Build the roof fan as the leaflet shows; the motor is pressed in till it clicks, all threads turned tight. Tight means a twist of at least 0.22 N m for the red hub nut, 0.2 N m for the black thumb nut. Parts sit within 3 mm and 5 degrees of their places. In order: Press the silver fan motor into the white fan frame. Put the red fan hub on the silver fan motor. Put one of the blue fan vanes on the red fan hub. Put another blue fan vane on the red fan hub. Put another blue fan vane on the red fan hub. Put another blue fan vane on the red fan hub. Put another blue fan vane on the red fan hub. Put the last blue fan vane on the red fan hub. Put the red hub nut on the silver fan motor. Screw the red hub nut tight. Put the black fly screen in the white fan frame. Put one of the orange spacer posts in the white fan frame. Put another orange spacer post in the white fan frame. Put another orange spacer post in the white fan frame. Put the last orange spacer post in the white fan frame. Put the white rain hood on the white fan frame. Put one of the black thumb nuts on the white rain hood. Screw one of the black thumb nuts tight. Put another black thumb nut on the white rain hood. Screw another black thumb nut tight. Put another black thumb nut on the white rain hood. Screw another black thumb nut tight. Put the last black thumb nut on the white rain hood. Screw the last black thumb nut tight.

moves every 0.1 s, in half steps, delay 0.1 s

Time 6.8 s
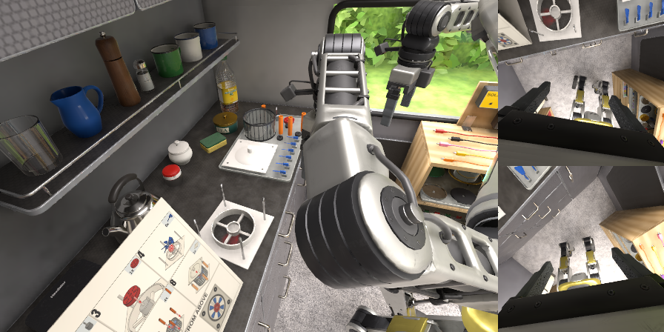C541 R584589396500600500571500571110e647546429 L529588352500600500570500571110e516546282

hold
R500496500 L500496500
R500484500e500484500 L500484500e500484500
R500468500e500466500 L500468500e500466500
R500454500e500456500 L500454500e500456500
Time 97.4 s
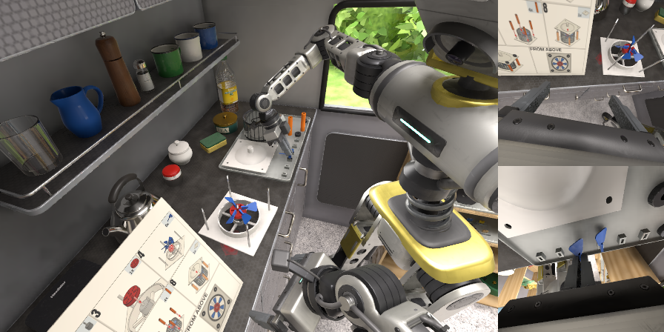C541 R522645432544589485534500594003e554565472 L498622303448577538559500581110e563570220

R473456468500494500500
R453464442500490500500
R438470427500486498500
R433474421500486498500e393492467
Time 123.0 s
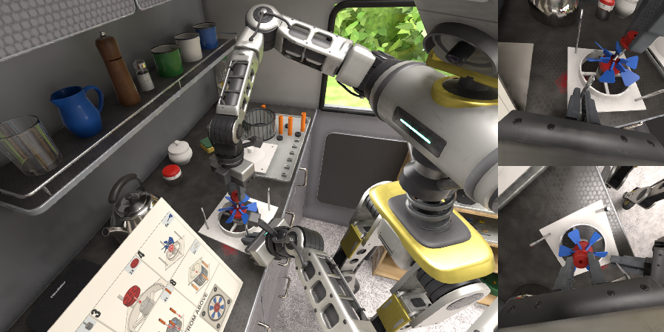C541 R478630369500600500578500438025e502539427 L483647346441564549564500577005e536600251

R497502486500482500500
R497504488500486500500
R500506496
R500506500
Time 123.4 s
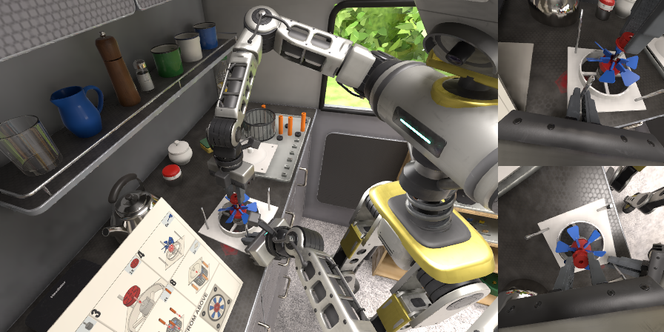C541 R477631367500600500584500445025e501540425 L483647346441564549564500577005e536600251

hold
hold
hold
R500512500
R500522502e495500490
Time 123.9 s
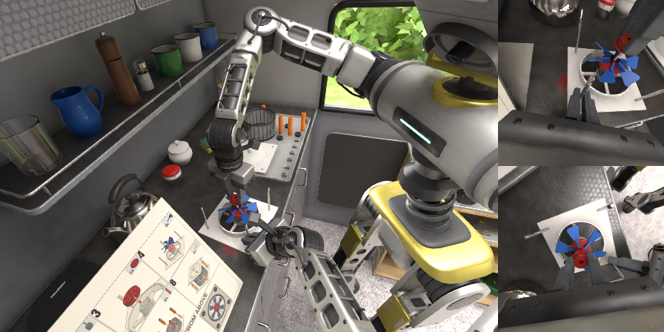C541 R477631367500600500584500445025e500540425 L483647346441564549564500577005e536600251

R500520504e497496490
R498510502498500502500e500496496
hold
hold
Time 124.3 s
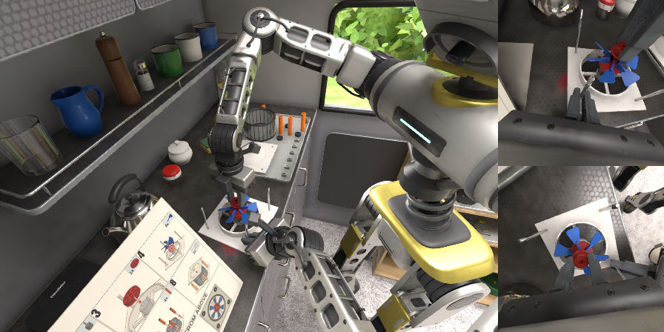C541 R477635368500600500584500445025e500540424 L483647346441564549564500577005e536600251

hold
R502480500
R502460504
R512452521500508500500
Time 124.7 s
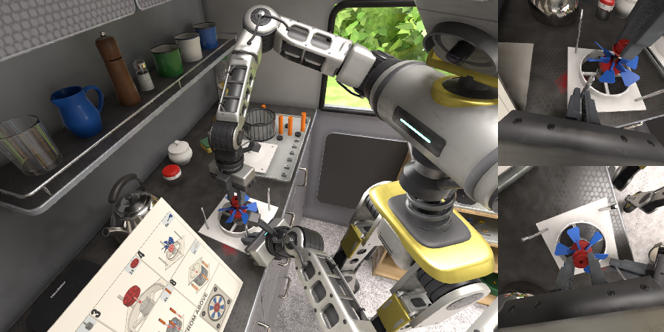C541 R477632368499600499584500445025e500539424 L483647346441564549564500577005e536600251

R522454542500518498500
R533472563500528498500
R543492579502534500500
R545500587502536500500
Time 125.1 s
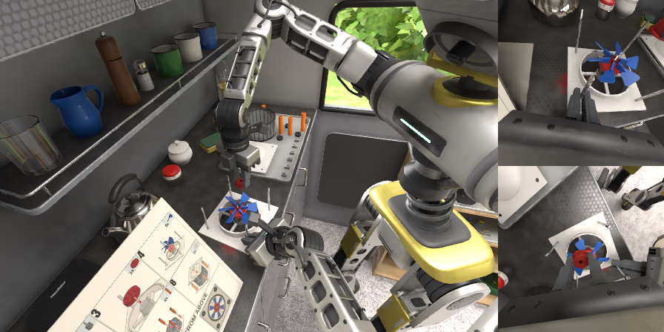C541 R482625379500600499574500433025e507535434 L483647346441564549564500577005e536600251

R545500587502536500500
R547502586502536498500
R547502586502536498500
R545500585502536500500
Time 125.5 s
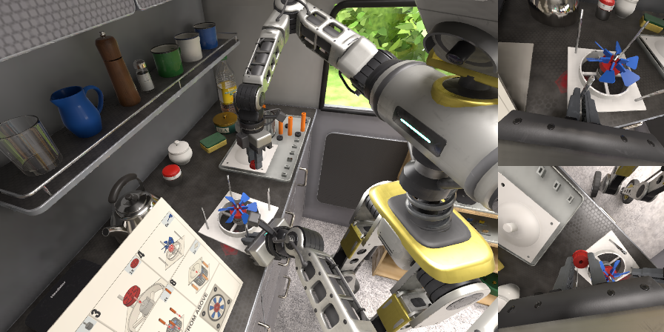C541 R492625398500600500553500415025e521537452 L483647346441564549564500577005e536600251

R543500583502534500500e605596580
R538502573500530500500
R533502561500526500500
R529502556502524498500e581632511
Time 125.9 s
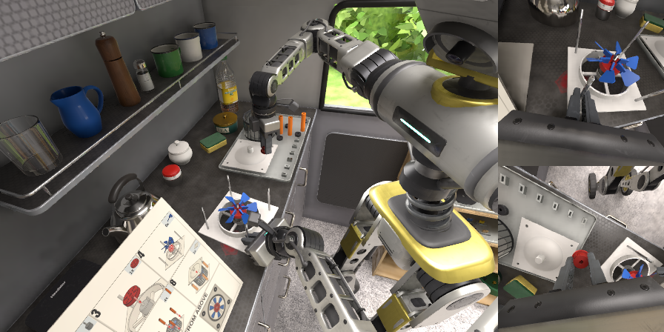C541 R501625414499600499531499405025e544558470 L483647346441564549564500577005e536600251

R529502556504522498500e570588498
R529500556504522498500e566564495
R522500542502516500500
R512500527502510500500
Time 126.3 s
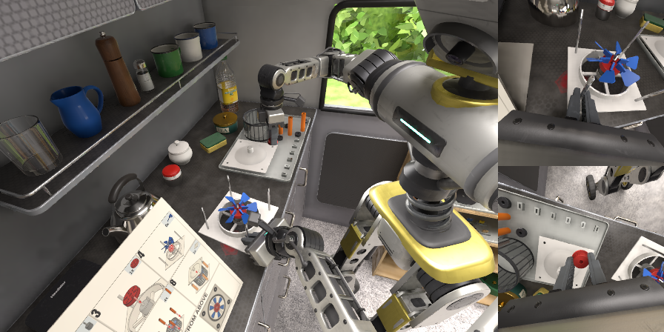C541 R507625425500600499515499401025e561582470 L483647346441564549564500577005e536600251

R505500514
hold
R500500502
hold
R498502498
